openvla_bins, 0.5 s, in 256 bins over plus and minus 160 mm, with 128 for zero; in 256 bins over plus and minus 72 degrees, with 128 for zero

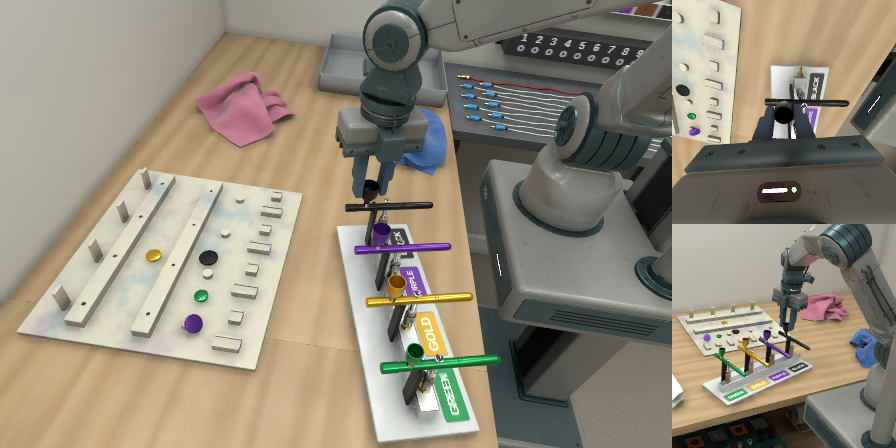R 50 -55 636, -10 71 70, 96 -11 25, 27. Base. Camera 1341, 9 -71 -70

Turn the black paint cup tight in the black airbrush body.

128 129 127 123 167 165 97 128 128 128
